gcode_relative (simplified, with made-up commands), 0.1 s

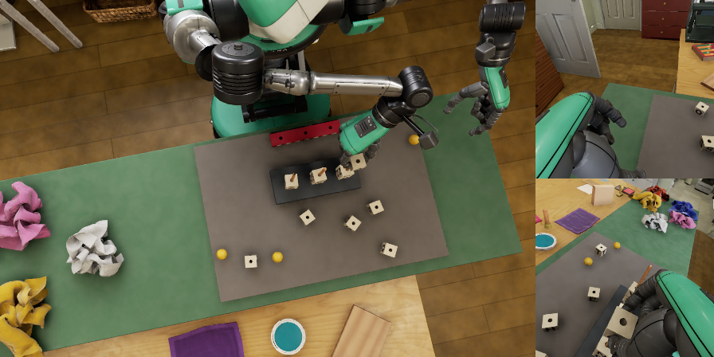R 489 111 1024, 33 6 -94, 14 -99 -2, 16, tips 15 24 124, 15 65 125, 7 45 62, -10 43 56, -22 41 51. L 443 362 1048, 30 -42 -86, -82 -58 0, 39, tips 15 -10 124, 15 -83 126, 6 -44 74, -10 -41 66, -21 -40 59. Base. Camera 602 -119 1865, -13 3 -99, 19 98 0

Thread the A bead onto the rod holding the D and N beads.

T1 G91 G1 X0.0 Y0.4 Z-5.0 A-0.1 B-0.5 C0.0 S0.9
T2 G91 G1 X0.0 Y0.0 Z0.0 A0.0 B0.0 C0.0 S39.2
